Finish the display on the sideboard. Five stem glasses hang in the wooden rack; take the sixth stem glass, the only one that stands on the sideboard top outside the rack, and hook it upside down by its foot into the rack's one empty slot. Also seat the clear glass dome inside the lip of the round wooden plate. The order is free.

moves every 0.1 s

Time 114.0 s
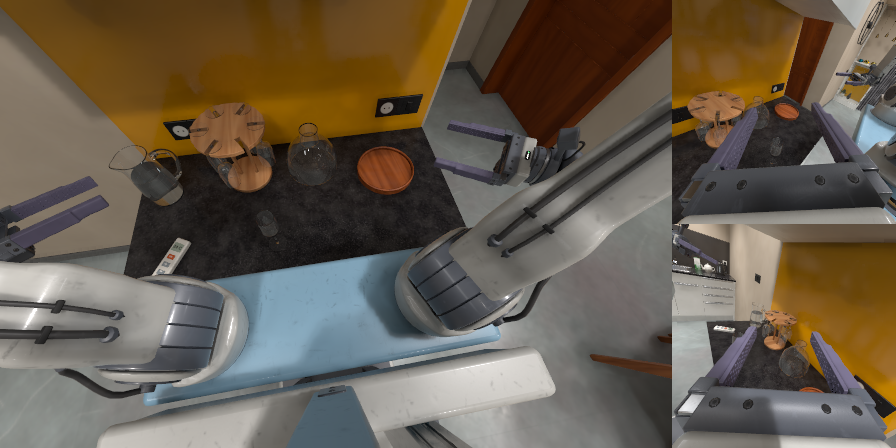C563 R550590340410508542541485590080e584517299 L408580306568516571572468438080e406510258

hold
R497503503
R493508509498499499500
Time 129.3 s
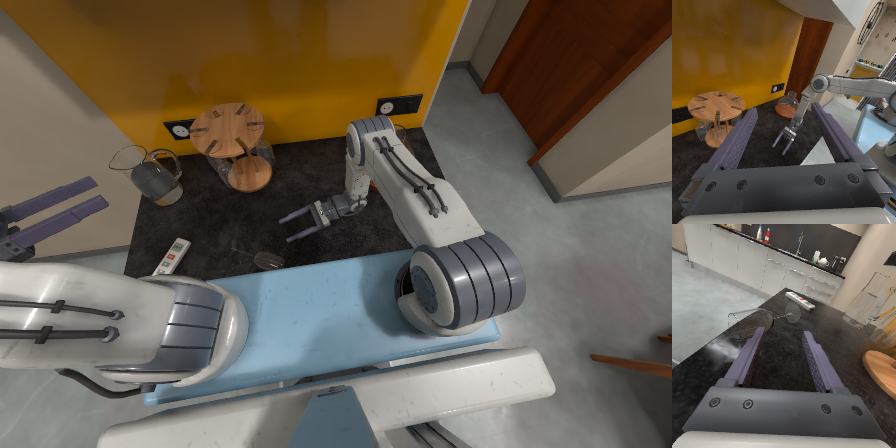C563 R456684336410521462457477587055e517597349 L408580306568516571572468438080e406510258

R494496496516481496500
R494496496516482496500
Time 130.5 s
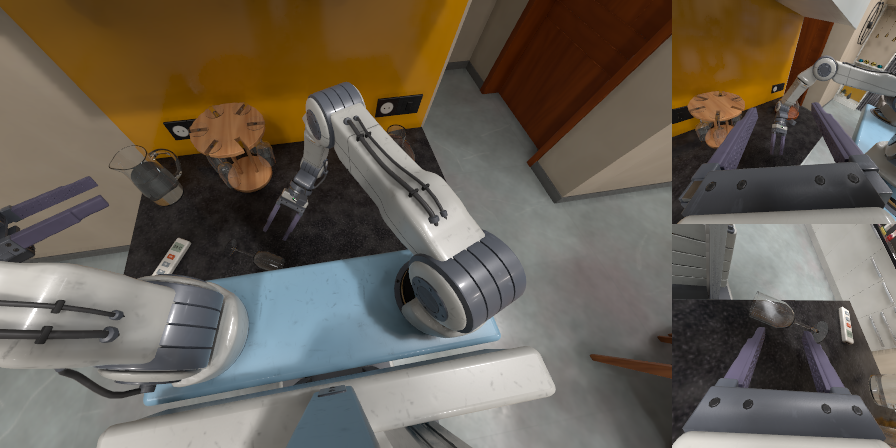C563 R450681332449559438416453525055e498577343 L408580306568516571572468438080e406510258

R492499496516481497500
R491498496516481497500
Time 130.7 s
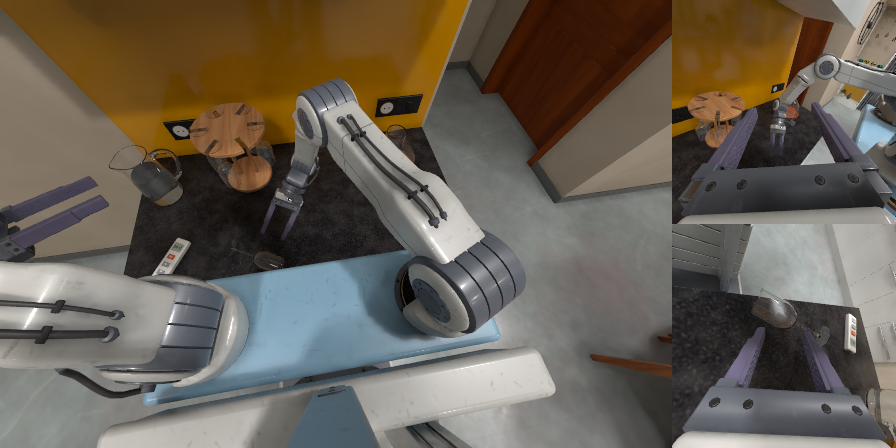C563 R449681331458567438412453508055e495574340 L408580306568516571572468438080e406510258

R491498497515481498500
R491498497515481498500
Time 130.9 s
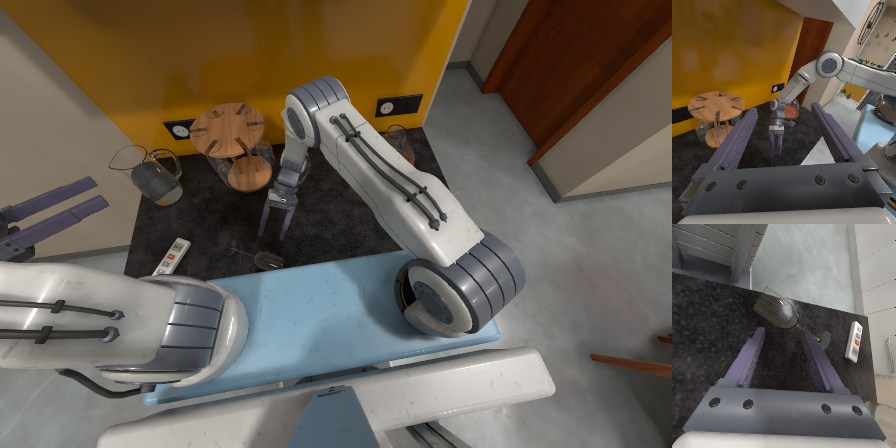C563 R447681330466573441411454494055e491571338 L408580306568516571572468438080e406510258

R490498497516482498500
R489498497516482498500
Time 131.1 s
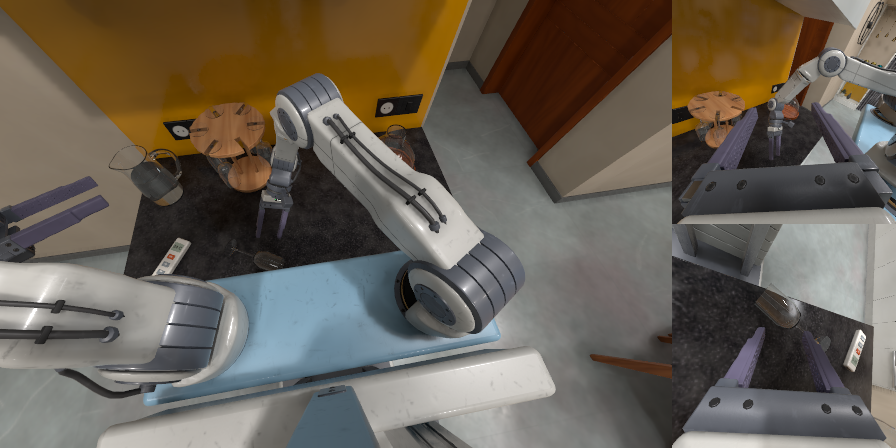C563 R445681330473578444412456480055e488569335 L408580306568516571572468438080e406510258

R488497497516481499500
R487497497516481499500
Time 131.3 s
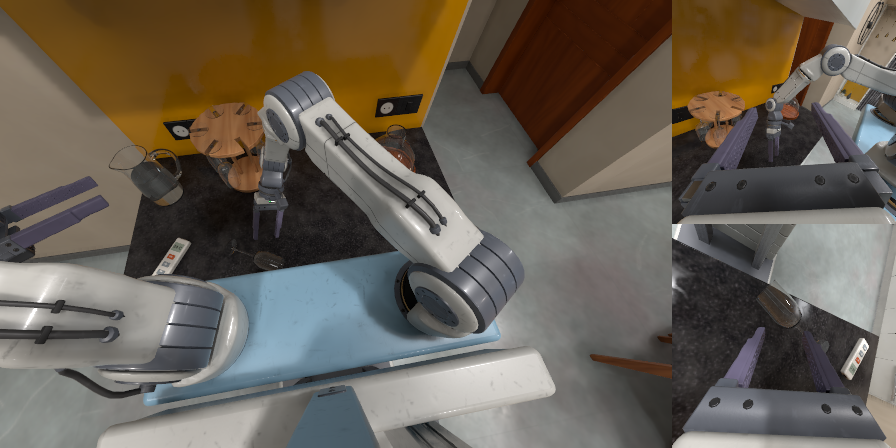C563 R444680329480583449415459467055e485566331 L408580306568516571572468438080e406510258

R486497497516481499500
R486497496516481499500
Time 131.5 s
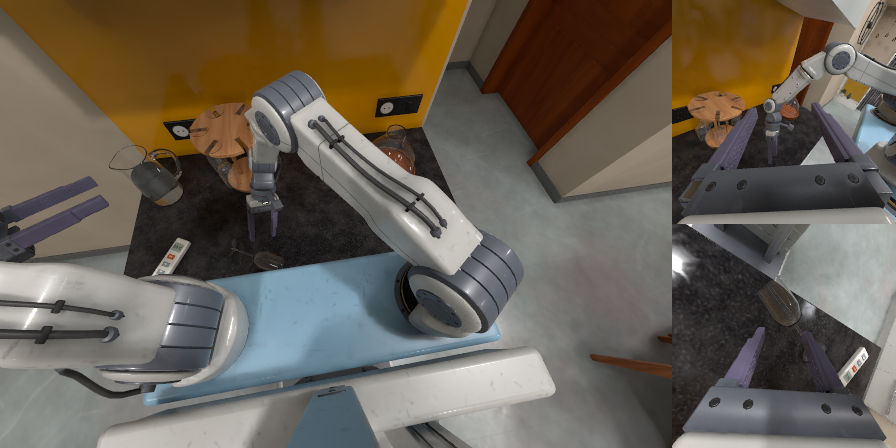C563 R441680329485588455419463454055e482564328 L408580306568516571572468438080e406510258

R485497496516481500500
R484497495516481500500
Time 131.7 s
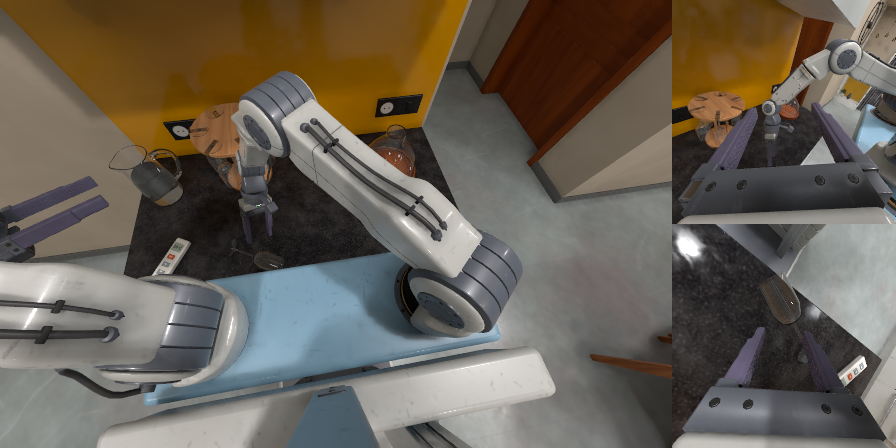C563 R439679328490592462425468443055e479562324 L408580306568516571572468438080e406510258

R484497494516481501500
R483498494516481501500
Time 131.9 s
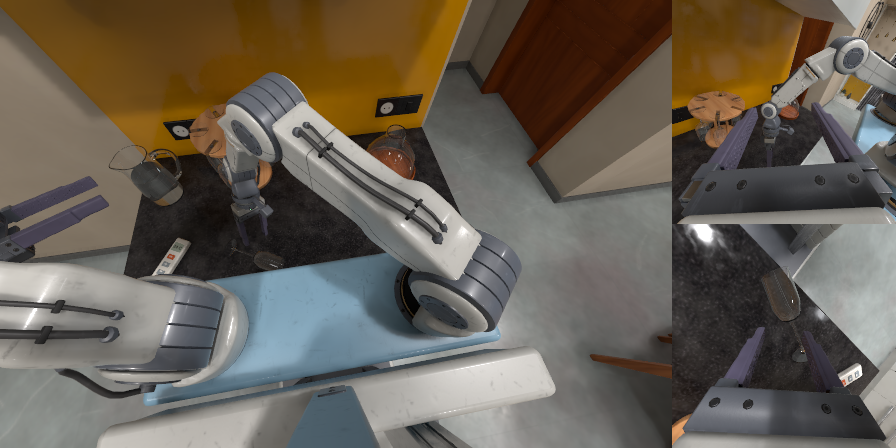C563 R436679327494595470432474432055e476560320 L408580306568516571572468438080e406510258

R483498493516481501500
R482499492516481502500
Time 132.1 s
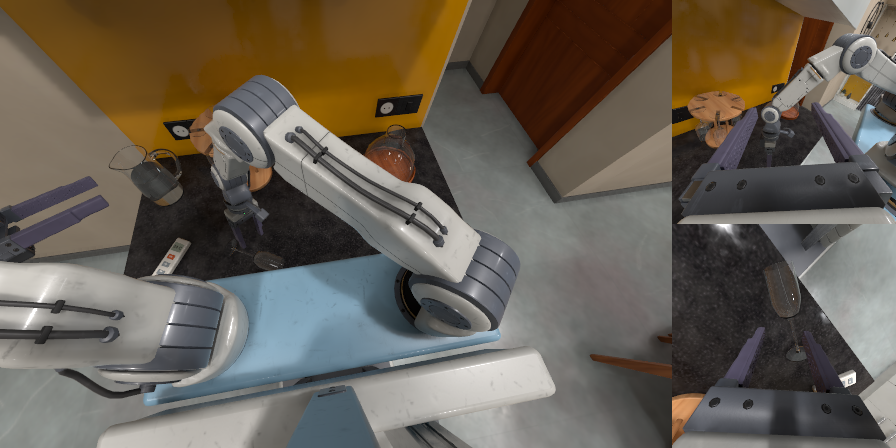C563 R434679326496597476438478425055e474558316 L408580306568516571572468438080e406510258

R482499491515481502500
R484501490515482502500
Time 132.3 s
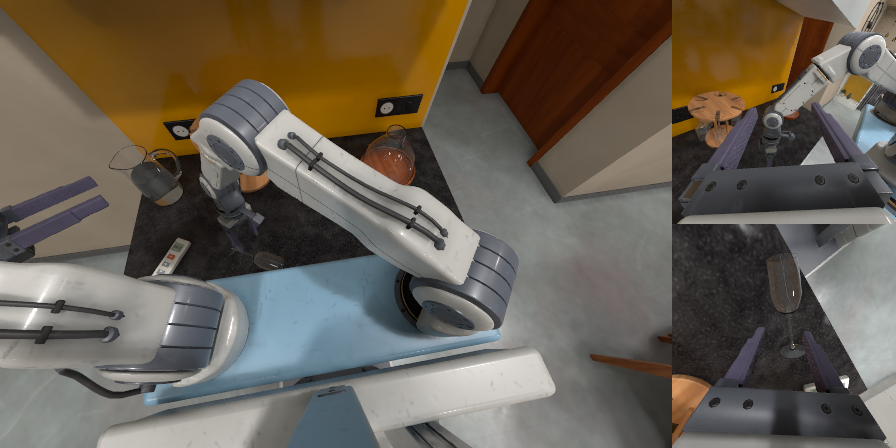C563 R431679325497599484447485417055e472557311 L408580306568516571572468438080e406510258

R485503490514483502500
R489503490511486502500
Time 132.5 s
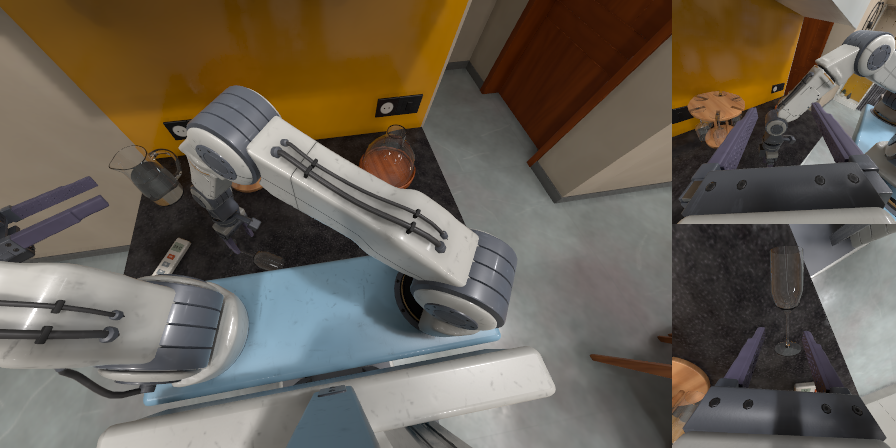C563 R428679323497600494458494410055e470556307 L408580306568516571572468438080e406510258

R492503492508489502500
R495502495
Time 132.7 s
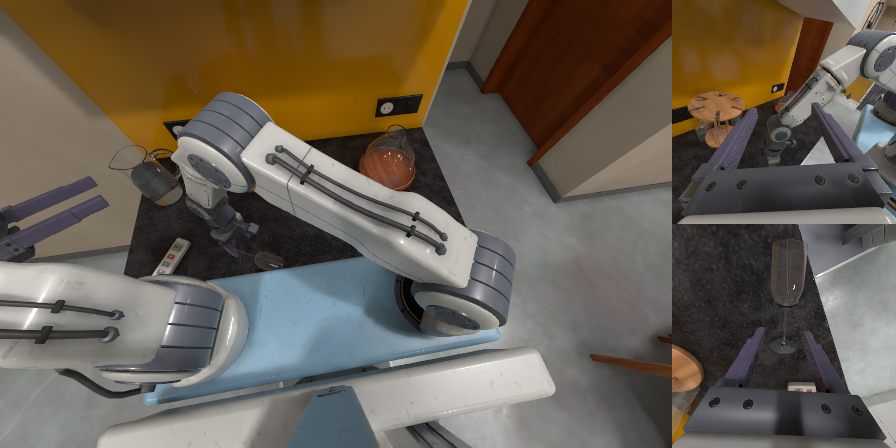C563 R427680322496600498463497407055e468556304 L408580306568516571572468438080e406510258

R498501498502497501500
hold
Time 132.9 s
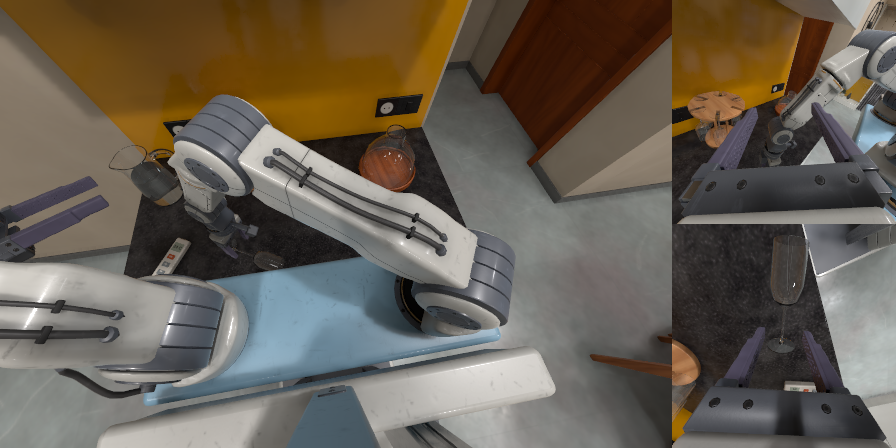C563 R426680321495600501467499406055e468556304 L408580306568516571572468438080e406510258

hold
R500500500
hold
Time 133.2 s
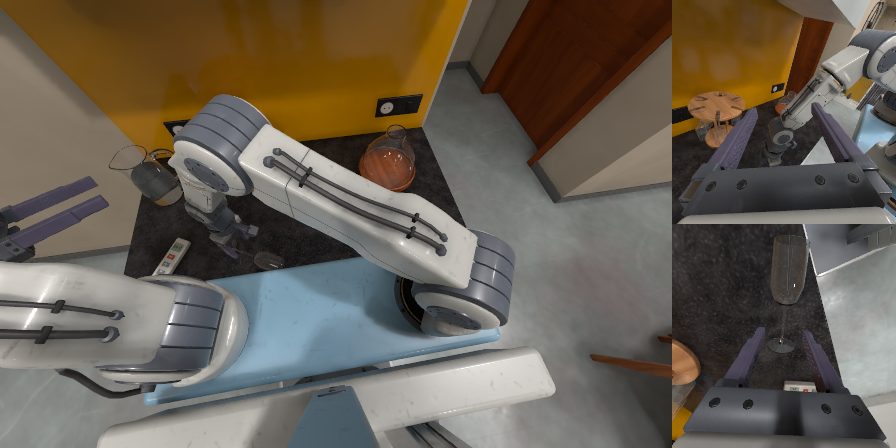C563 R426680321495600501467499406055e468556304 L408580306568516571572468438080e406510258

R500504500500500500497
R500511500
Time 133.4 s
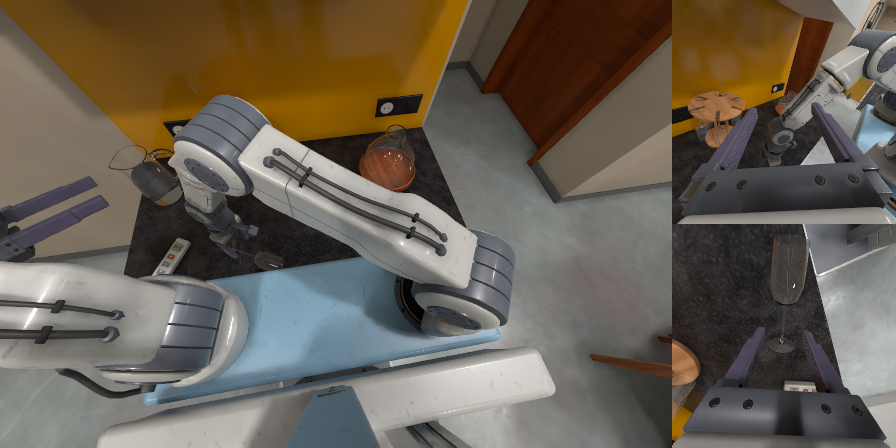C563 R426680321495600501467499406053e468556304 L408580306568516571572468438080e406510258

R500520500501500500492
R499530500
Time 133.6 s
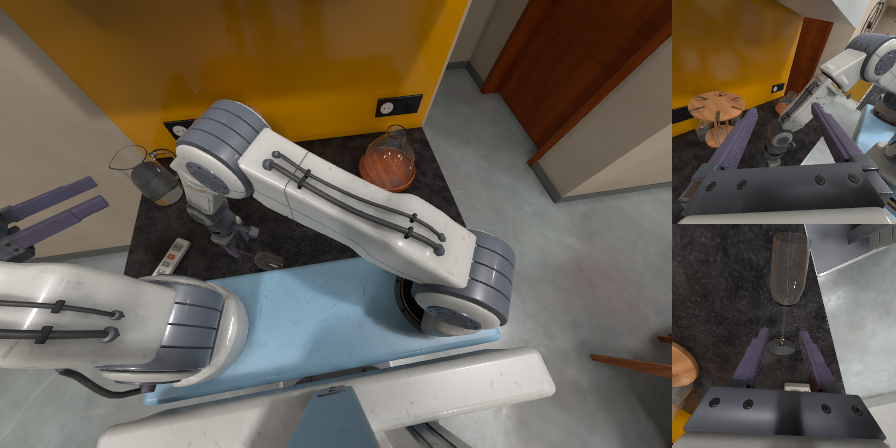C563 R426683321495600501467500406045e467559304 L408580306568516571572468438080e406510258

R499535500501500500491
R498536500
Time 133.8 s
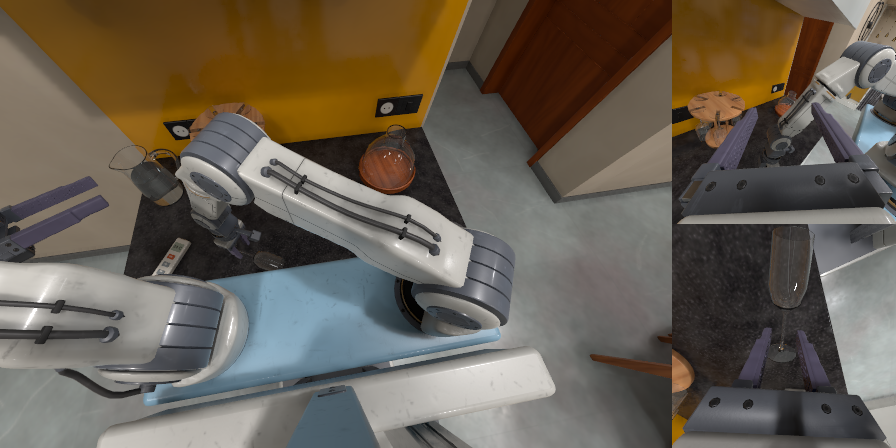C563 R426689321495600502467500406036e466563304 L408580306568516571572468438080e406510258

R499532500500500500492
R499526500
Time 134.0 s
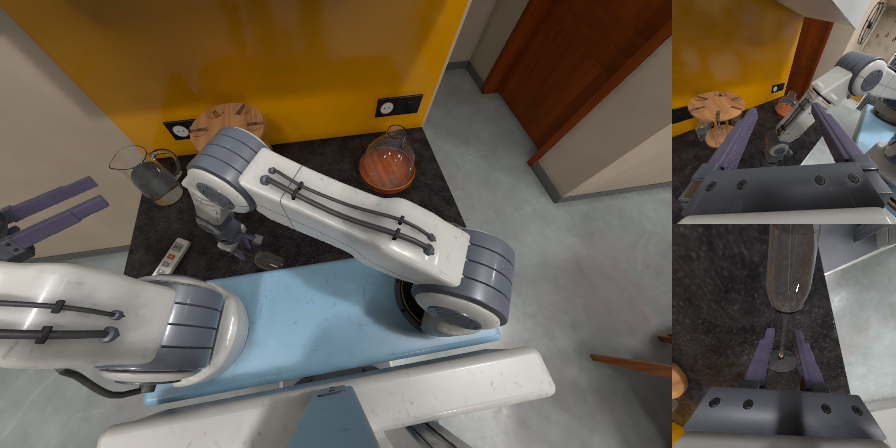C563 R425694321495600502467500406028e465569304 L408580306568516571572468438080e406510258

R499519500
hold
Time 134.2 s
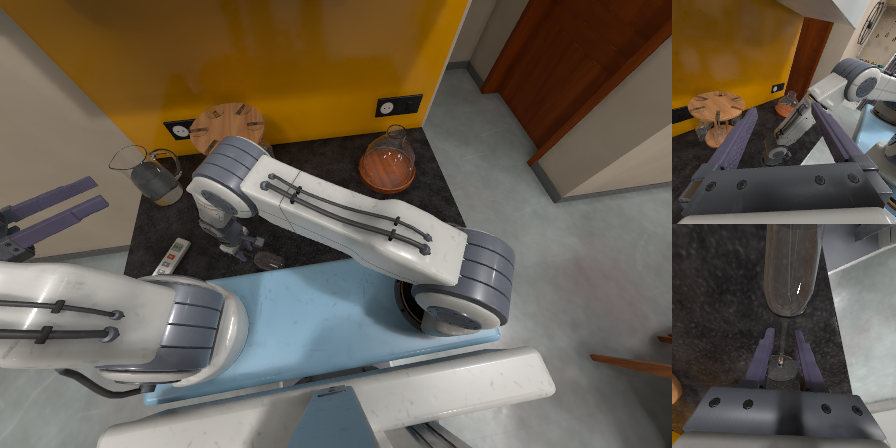C563 R425698321496600502467500406028e465572304 L408580306568516571572468438080e406510258

hold
hold
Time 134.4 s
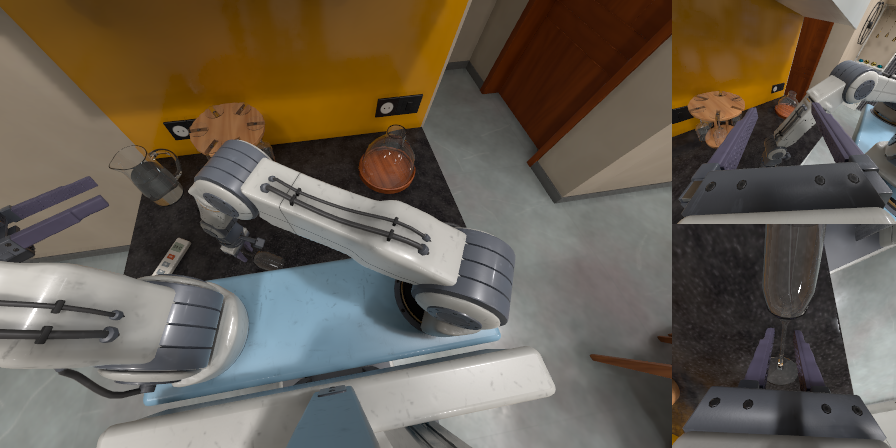C563 R425699321495600502467500406028e465573304 L408580306568516571572468438080e406510258

R500500500500500500472
hold
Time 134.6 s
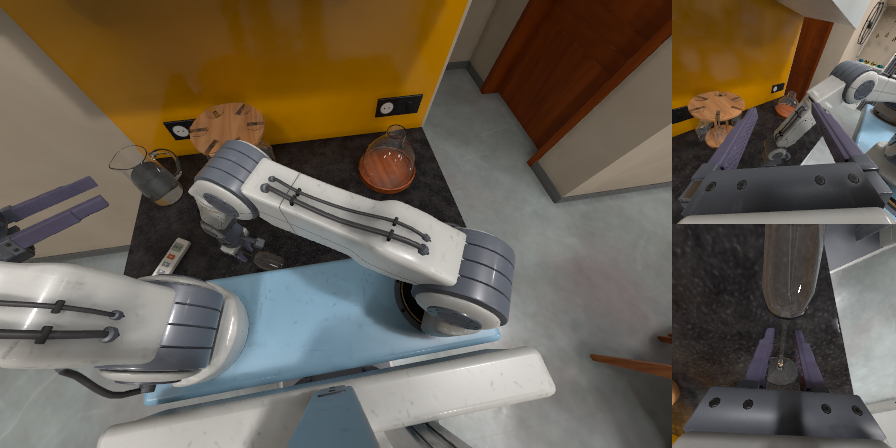C563 R425699321495600502467500406028e465573304 L408580306568516571572468438080e406510258

hold
hold
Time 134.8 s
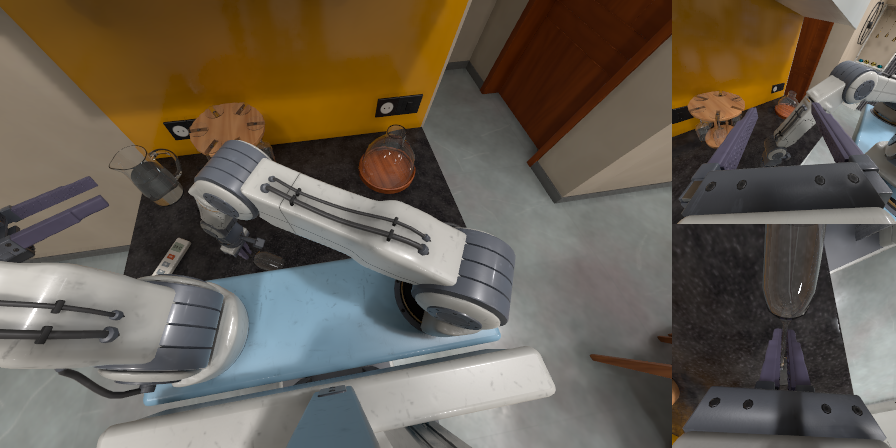C563 R425699321495600502467500406007e465573304 L408580306568516571572468438080e406510258

R500496500
R500489500
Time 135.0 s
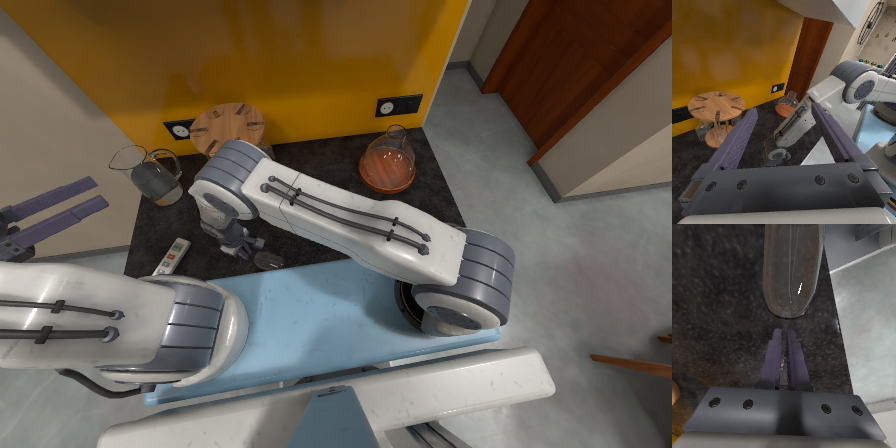C563 R425699321495600502467500406007e465573304 L408580306568516571572468438080e406510258

R500478500
R501467500
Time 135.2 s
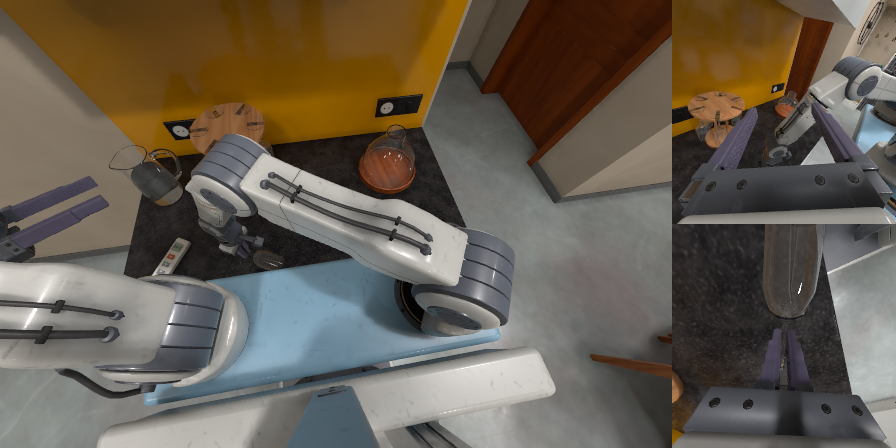C563 R425695321495600502467500406007e465571304 L408580306568516571572468438080e406510258

R500463500
R500466500
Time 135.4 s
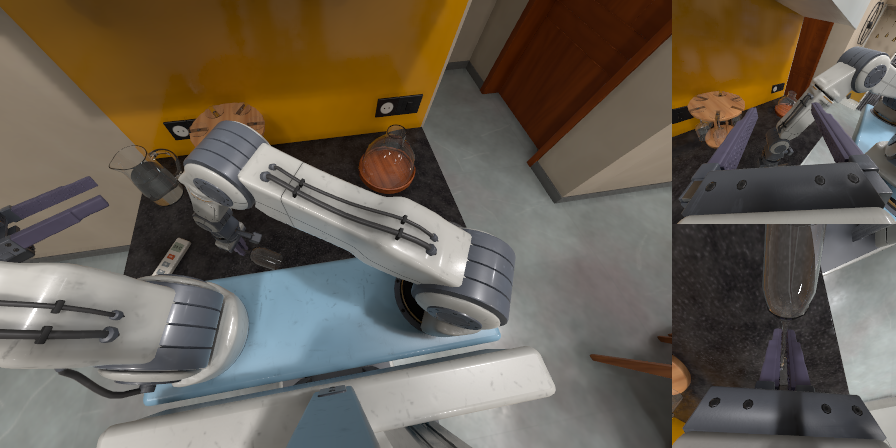C563 R425689321495600502467500406007e466565304 L408580306568516571572468438080e406510258

R500476500
hold
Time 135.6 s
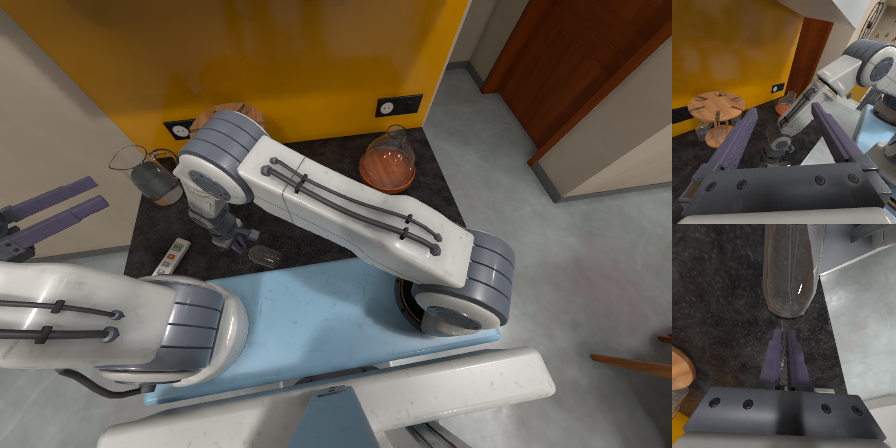C563 R425685321495600502467500406007e466561304 L408580306568516571572468438080e406510258

R501494500
R501498500
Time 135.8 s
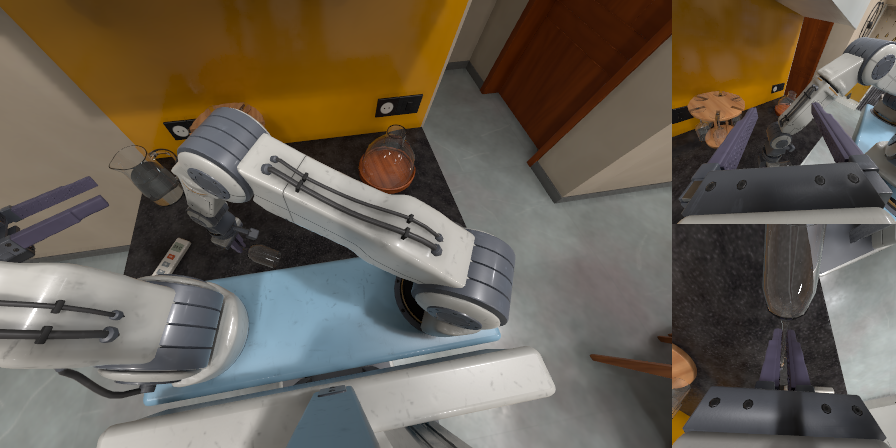C563 R425684321495600502467500406007e467560304 L408580306568516571572468438080e406510258

hold
hold
R499498504501501502500
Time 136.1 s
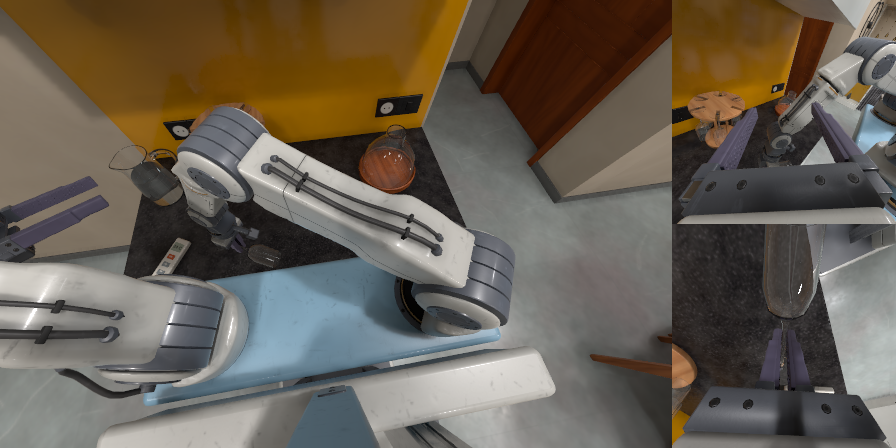C563 R425684321495600502467500406007e467560304 L408580306568516571572468438080e406510258

R497495510503502505500
R495492518505502510500
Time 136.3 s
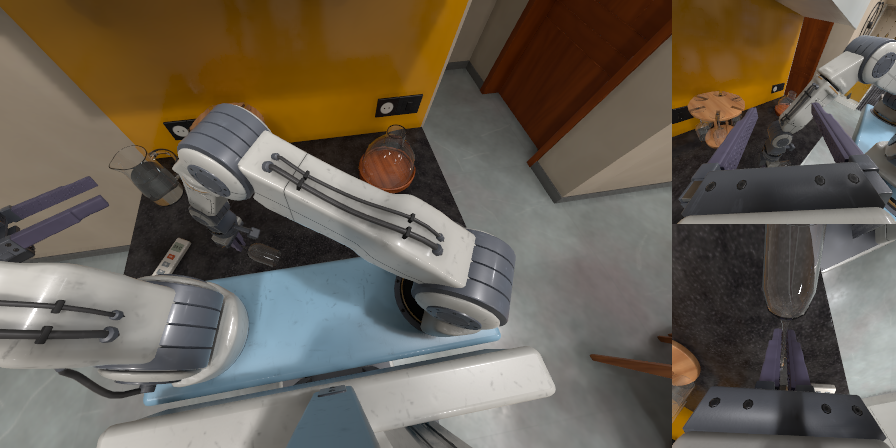C563 R425683323492600504466501406007e467559304 L408580306568516571572468438080e406510258

R495489525507503514500
R496488530509503518500
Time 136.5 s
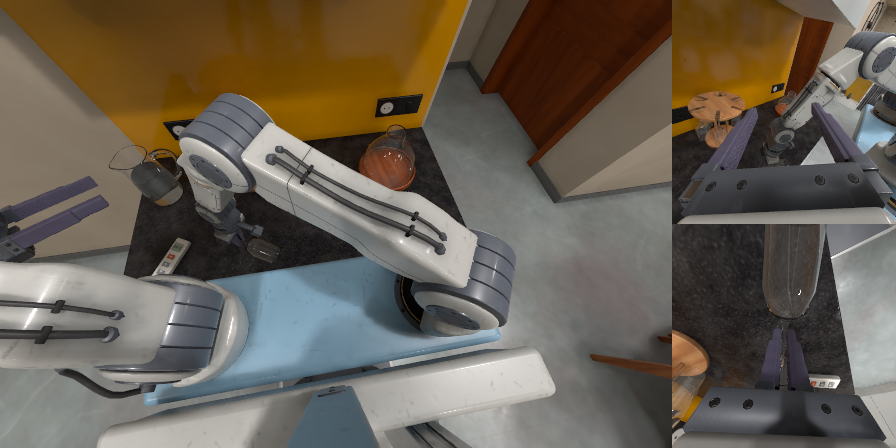C563 R424682327484598508464502407007e468557305 L408580306568516571572468438080e406510258

R498487532511503519500
R500486533512502520500
